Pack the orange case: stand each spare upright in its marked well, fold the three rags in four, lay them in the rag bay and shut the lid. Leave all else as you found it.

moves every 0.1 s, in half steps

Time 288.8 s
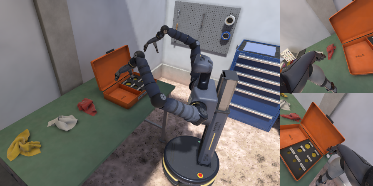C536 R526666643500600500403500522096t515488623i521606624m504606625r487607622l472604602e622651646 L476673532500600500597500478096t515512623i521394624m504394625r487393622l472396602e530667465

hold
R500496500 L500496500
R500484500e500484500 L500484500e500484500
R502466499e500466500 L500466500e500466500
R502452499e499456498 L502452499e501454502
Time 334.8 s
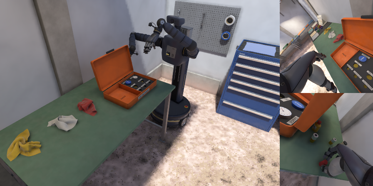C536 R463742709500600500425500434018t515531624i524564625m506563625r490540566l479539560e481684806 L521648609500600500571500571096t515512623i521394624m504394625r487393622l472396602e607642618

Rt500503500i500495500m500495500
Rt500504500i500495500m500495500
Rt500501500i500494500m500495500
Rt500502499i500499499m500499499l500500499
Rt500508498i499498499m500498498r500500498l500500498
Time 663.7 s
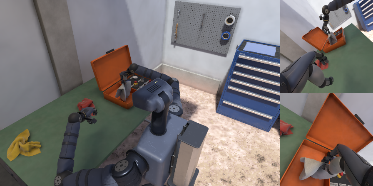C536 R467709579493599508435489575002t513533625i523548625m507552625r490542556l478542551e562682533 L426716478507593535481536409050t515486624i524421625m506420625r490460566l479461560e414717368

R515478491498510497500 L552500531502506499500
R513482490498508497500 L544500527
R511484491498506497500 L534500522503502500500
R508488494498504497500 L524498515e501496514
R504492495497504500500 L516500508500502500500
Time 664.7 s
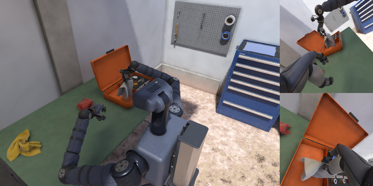C536 R471704576496600505441493580002t513533625i523548625m507552625r490542556l478542551e562681533 L438716485509593536478537410050t515486624i524421625m506420625r490460566l479461560e415717376

hold
hold
hold
hold
hold
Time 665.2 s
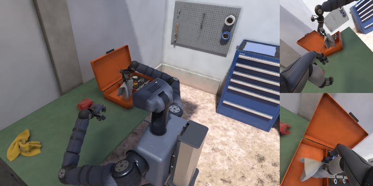C536 R471704576496600505441493580002t513533625i523548625m507552625r490542556l478542551e562681533 L437716485509593536478537410050t515486624i524421625m506420625r490460566l479461560e415717376

hold
hold
hold
hold
hold
hold
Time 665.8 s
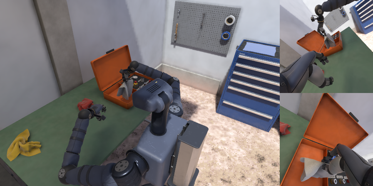C536 R471704576496600505441493580002t513533625i523548625m507552625r490542556l478542551e562681533 L437716485509593536478537410050t515486624i524421625m506420625r490460566l479461560e415717376

hold
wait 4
L500500500
R500500500e504490499 L500502500e502498496
Re507484500 Le504494495
Re507480500 Le504490492
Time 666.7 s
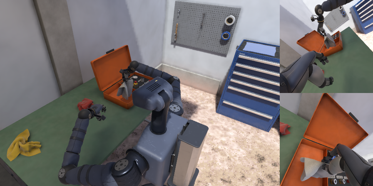C536 R471704576496600505441493580002t513533625i523548625m507552625r490542556l478542551e563679533 L437717485509593536478537410050t515486624i524421625m506420625r490460566l479461560e416716376

Re507478500 Le505486491
Re507474500 Le507484490
Re507472500 Le509482488
Re507472500 Le509482488
Re507470500 Le507480490
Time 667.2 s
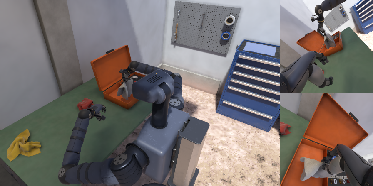C536 R471704576496600505441493580002t513533625i523548625m507552625r490542556l478542551e564672533 L437717485509593536478537410050t515486624i524421625m506420625r490460566l479461560e417711373

Re507472500 Le508482491
Re504476499 Le507482492
Re504480499 L500498500e507486492
R500498500e503484500 Le505490496
Re502490499
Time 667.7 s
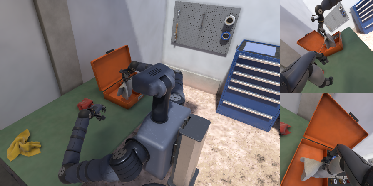C536 R471704576496600505441493580002t513533625i523548625m507552625r490542556l478542551e565666533 L437716485509593536478537410050t515486624i524421625m506420625r490460566l479461560e419707372

hold
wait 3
R499498498
R499498496 B501500498
R498498494 L501500502 B502500496
R500500493500498500500 L504500505500502500500 B504500494
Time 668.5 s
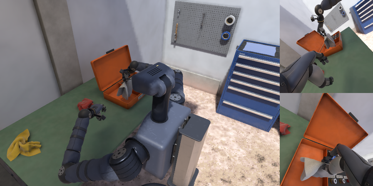C536 R471704576496600506441493581002t513533625i523548625m507552625r490542556l478542551e566666533 L438716486509593536478537410050t515486624i524421625m506420625r490460566l479461560e419707372

R498500491 L506500508 B506500491
R499500488500498500500 L506500508500502500500 B507500488
R493500485500496500500 L508500507500502500500 B508500486
R491500482500496500500 L508500507500502500500 B509500485
R486500475500496500500 L506500505500502500500 B510500483
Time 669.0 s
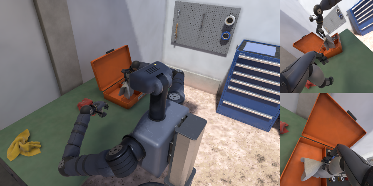C536 R475704578496600506442493581002t513533625i523548625m507552625r490542556l478542551e569666533 L440716494511593536472537412050t515486624i524421625m506420625r490460566l479461560e415707382

R482500473500494500500 L505500504500502500500 B511500482
R479500473500492500500 L505500504500502500500 B512500480
R477500470500492500500 L504500505 B513500478
R476500468500494500500 L505500506500502500500 B514500477
R473498468500492500500 L505500504 B514500477
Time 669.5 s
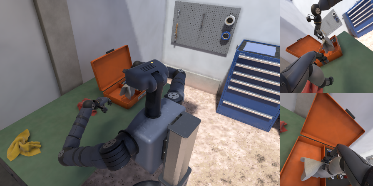C536 R477704578496600506444493582002t513533625i523548625m507552625r490542556l478542551e572666535 L444717506514593534464537415050t515486624i524421625m506420625r490460566l479461560e410707396

R469498466500492500500 L504500502 B514500476
R468500462500492500500 L503498500 B514500476
R469500463500490500500 B515500476
R468500464500490500500e482494506 B515500476
R463500465500490500500 B514500476
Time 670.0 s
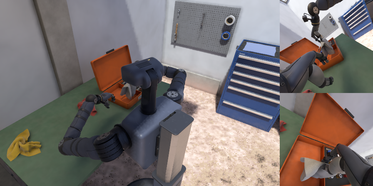C536 R478704578496600506444493583002t513533625i523548625m507552625r490542556l478542551e573666537 L449716518517593533456537418050t515486624i524421625m506420625r490460566l479461560e405707412

R463498465500492500500 L500500500 B513500476
R466498466500492500500 B513500478
R467498467498490501500 L499498498 B513500479
R466500468498490501500 L495500496 B512500480
R465500471500492500500 B511500482
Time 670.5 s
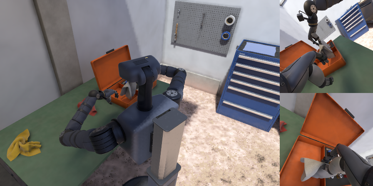C536 R478704578496600506444493582002t513533625i523548625m507552625r490542556l478542551e573666540 L453716528520593531450537422050t515486624i524421625m506420625r490460566l479461560e401707426

R469500473500494500500 L495500496500498500500 B510500484
R470498475500494500500 L494498495 B509500486
R474498480500494500500 L492500496500498500500 B507500488
R474498482500494500500 L492500496 B506500490
R478500484500494500500 L492500493500498500500 B505500493
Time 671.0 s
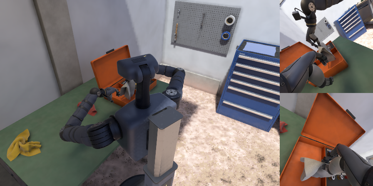C536 R476704577496600506443493582002t513533625i523548625m507552625r490542556l478542551e572667542 L454717534521593531447537424050t515486624i524421625m506420625r490460566l479461560e398707434

R481500489e488494504 L492500493 B503500495
R482500493500496500500 L491500495500498500500
R486496495 L491498495
R489498496500498500500 L494498495500498500500
R493500498 L495500496500498500500
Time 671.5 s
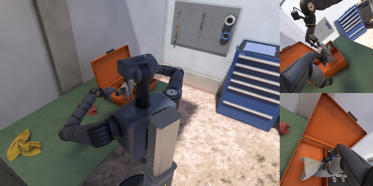C536 R473704576496600506442493581002t513533625i523548625m507552625r490542556l478542551e569666543 L453716534521593531447537424050t515486624i524421625m506420625r490460566l479461560e397707434

hold
R500500500
hold
hold
hold
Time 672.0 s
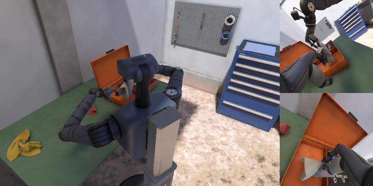C536 R472704576496600506441493581002t513533625i523548625m507552625r490542556l478542551e569666543 L452717534521593531448537423050t515486624i524421625m506420625r490460566l479461560e396707434

hold
hold
hold
hold
hold
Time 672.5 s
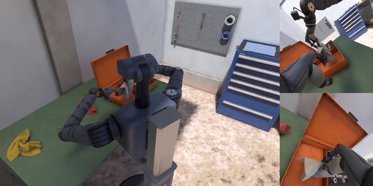C536 R472704576496600506441493581002t513533625i523548625m507552625r490542556l478542551e569666543 L452717534521593531448537423050t515486624i524421625m506420625r490460566l479461560e396707434

hold
hold
hold
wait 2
Le494494499
Le480472497
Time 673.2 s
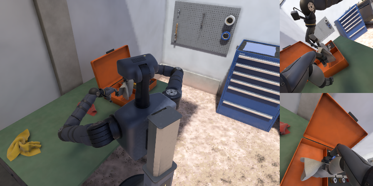C536 R472704576496600506441493581002t513533625i523548625m507552625r490542556l478542551e569666543 L452717534521593531448537423050t515486624i524421625m506420625r490460566l479461560e396706434

Le470452498
Le468442497
Le470440500
Le473440501
Le478442501
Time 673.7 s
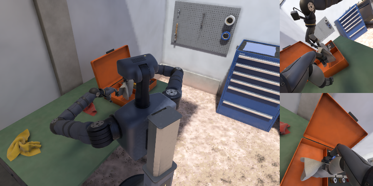C536 R472704576496600506441493581002t513533625i523548625m507552625r490542556l478542551e569666543 L452717534520593531448537423050t515486624i524421625m506420625r490460566l479461560e388692434

Le486454501
hold
hold
hold
hold
L500498500500498497500t500498500i500502500m500502500
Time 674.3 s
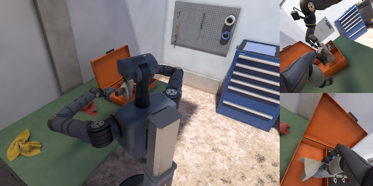C536 R472704576496600506441493581002t513533625i523548625m507552625r490542556l478542551e569666543 L452717534521593531448537423050t515486624i524421625m506421625r490460566l479461560e387686434

R500500500500502500500 L501496502501494494500t500496500
R500500500500504500500 L501496504500490493500t500492500i499504500m500504500r500500497l500500498
R499500498500506500500 L500494507499488488500t500498500i500501500m500501500r499500500l500500499
R499498498500508500500 L502492509501484484500t500501500r500500501l500500501
R500498500500510500500 L502488509501480482500l500500501
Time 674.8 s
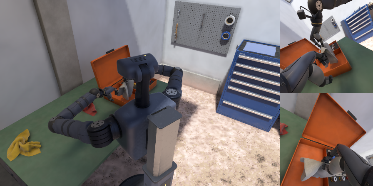C536 R472704576496600506446493584002t513533625i523548625m507552625r490542556l478542551e568666543 L453715536527590534461542418044t515482624i524424625m506423625r490460566l479461559e387689433

R500498500500510500500 L503488510500476480500
R499500498500510500500 L503488510500476477500
R500500497500510500500 L504490512500476477500
R500500500500510500500 L504488512500476480500
R500500500500510500500 L504488512500476480500
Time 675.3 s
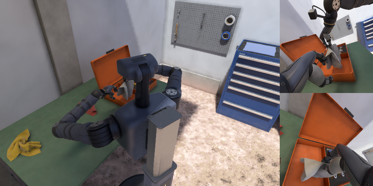C536 R472704576496600506454493588002t512533625i523548625m507552625r490542556l478542551e566666544 L454711539536584540489546412045t515483624i524423625m506423625r490460566l479461560e390698432

R500500500502510499500 L501488512501476479500
R500500500502510499500 L503488510501476479500
R500498500500512500500 L503488510501476479500
R500498500500512500500 L504488512501476479500
R500500500500510500500 L504490512499476478500e529536508
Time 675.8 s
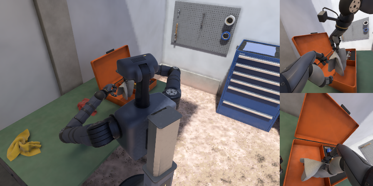C536 R472704576497600507463492593002t512533625i523548625m507552625r490542556l478542551e564666544 L455708542542576549518546413045t515483624i524423625m506423625r490460566l479461560e397709433

R500500500500510500500 L507492515499476478500e533534513
R502500499500512500500 L507492520501476479500
R499500498500512500500 L511494524501476479500
R499500498500512500500 L512496526500476480500
R500500500500512500500 L514498527500476480500
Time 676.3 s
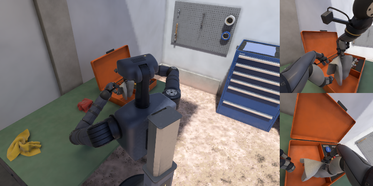C536 R472704576498600507473493596001t512533625i523548625m507552625r490542556l478542551e561666545 L457706549545568559546539420045t515483624i524423625m506423625r490460566l479461560e409718437

R500500500499512498500 L514498527501476479500
R500500500499510498500 L512496526500476480500
R499498498500510500500 L511498524500478480500
R502498499500510500500 L511498521501482484500
R500500500500508500500 L511500517500484487500
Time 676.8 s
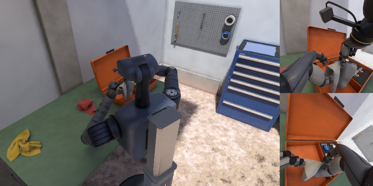C536 R472704576499600507483493598001t512533625i523548625m507552625r490542556l478542551e558666545 L461705556544560567566530431045t515483624i524423625m506423625r490460566l479461560e423724443

R500500500500506500500 L508496514500486487500
R499500498500504500500 L506498511500488490500e523502510
R499498498500504500500 L505498509501492494500e507494510
L502498506500496497500e498492507
R500500500 L501500502500498497500e498496504
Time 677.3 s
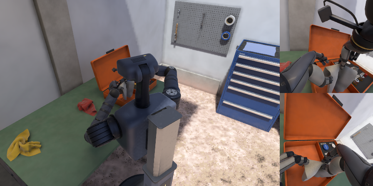C536 R472704576499600507486493599001t512534625i523548625m507552625r490542556l478542551e557666545 L462705558542557571573525436045t515483624i524423625m506423625r490460566l479461560e428724446

L500500500
hold
hold
hold
hold
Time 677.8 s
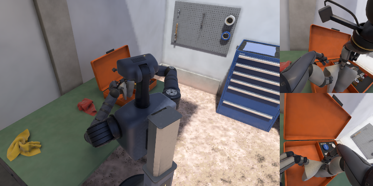C536 R472704576499600507486493599001t512534625i523548625m507552625r490542556l478542551e557666545 L462705558542556571573524437045t515483624i524423625m506423625r490460566l479461560e428724446

hold
hold
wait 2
L503500500500498503500e497496502
L504502502502494506500e496494505
L506504505505490509500e496492508
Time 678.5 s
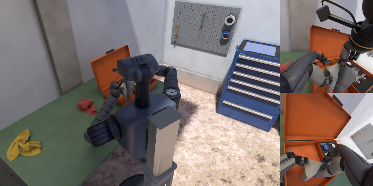C536 R472704576499600507486493599001t512534625i523548625m507552625r490542556l478542551e557666545 L462705559539557573575527439045t515483624i524423625m506423625r490460566l479461560e427724446

L510506507507486512500e497488512
L513508507508484514500e499484516
L512508509508482514500e503484518
L512506509507484512500e507486520
L510506507506488511500e509490515
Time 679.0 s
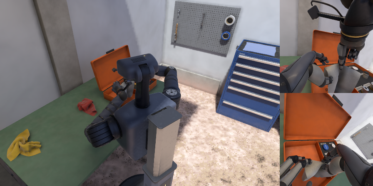C536 R472704576499600507486493599001t512534625i523548625m507552625r490542556l478542551e557666545 L464707561521555581578540452045t515483624i524423625m506423625r490460566l479461560e428720450

L508506507505490509500e505490514
L506506508503492508500e503488513
L505510509e499488511
L501512512e497486510
L501512512e495486509
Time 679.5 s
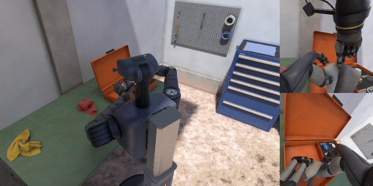C536 R472704576499600507486493599001t512534625i523548625m507552625r490542556l478542551e557666545 L465709564515554583579544457045t515483624i524423625m506423625r490460566l479461560e428717454

L503508510e495488509
L502504506e496492505
hold
hold
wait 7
Lt500497500i500503500m500503500
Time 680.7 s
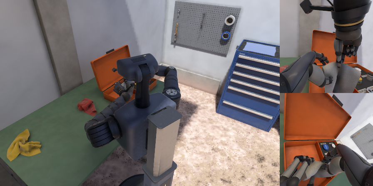C536 R472704576499600507486493599001t512534625i523548625m507552625r490542556l478542551e557666545 L466710565515554583578544457045t515483624i524423625m506423625r490460566l479461560e427715455

Lt500495500i500505500m500505500
Lm500505500
Lt500496500i500505500m500505500
Lt500497500i500505500m500505500
Lt500497500m500505500
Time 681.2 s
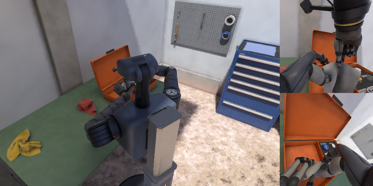C536 R472704576499600507486493599001t512534625i523548625m507552625r490542556l478542551e557666545 L466710565515554583578544457030t515477624i524432625m506431625r490460566l479461560e427715455

Lt500497500i500505500m500505500
Lt500496500i500505500m500505500
Lt500496500i500505500m500505500
Lt500496500i500505500m500505500
Lt500496500i500505500m500505500
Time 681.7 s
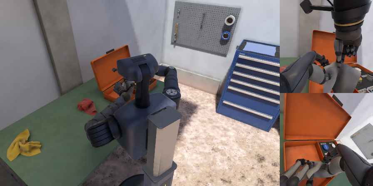C536 R472704576499600507486493599001t512534625i523548625m507552625r490542556l478542551e557666545 L466710565515554583578544457017t515471624i524439625m506439625r490460566l479461560e427715455

Lt500496500i500505500m500505500
Lt500496500i500505500m500505500
Lt500496500i500505500m500505500
Lt500496500i500506500m500505500
Lt500495500i499506500m500505500
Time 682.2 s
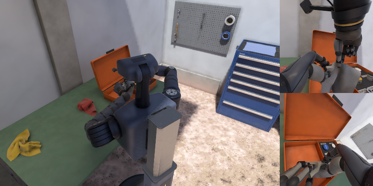C536 R472704576499600507486493599001t512533625i523547625m507552625r490542556l478542551e557666545 L466710565515554583578544457004t515466624i525446626m506447626r490460566l479461560e427715455

Lt500495500i499507499m500505500
Lt500494500i499507498m500506500
Lt500493499m500505499
Lt500492498i499506498m500504498
Lt501487496i498508497m499506496r500500497l500499498
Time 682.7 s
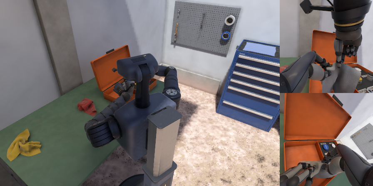C536 R472704576499600507486493599001t512533625i523547625m507552625r490542556l478542551e557666545 L466710565515554583579544457001t515466626i525449626m507450627r490460566l479461559e427715455

Lt501486496i497509497m499507496l501500497
Lr500500497l501499497
Lr500500497l501499498
Lr500500497l500500498
Lr500500497l500500498
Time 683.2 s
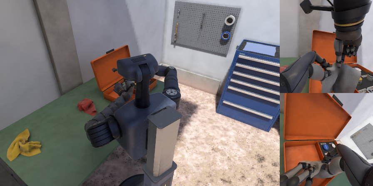C536 R472704576499600507486493599001t512533625i523547625m507552625r490542556l478542551e557666545 L466710565515554583579544457001t515466626i525449626m507450627r490460561l479460555e427715455

Lr500500497l500500498
Ll500499498
Lr500499497l500499498
Ll500499498
hold
Lr499499499l500499499
hold
Lr499498499
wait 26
R497500502500498500500 L496500501500502500500e491494502
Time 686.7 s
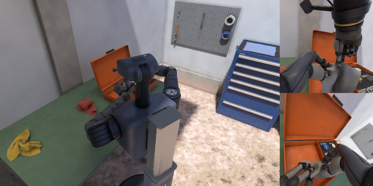C536 R472704576499600507486493599001t512533625i523547625m507552625r490542556l478542551e557666545 L466710565515554583579544457001t515466626i525449626m507450627r489457556l478458551e427715455

R492500503500494500500 L492500503497504500500e482484503
R486500508501488502500 L486498508494504499500e476478505
R483502511501482502500 L480498510493506498500e474476505
R481502515500480503500 L475498514492508496500e471478502
R478502514500478503500 L474498515491510495500e474480500
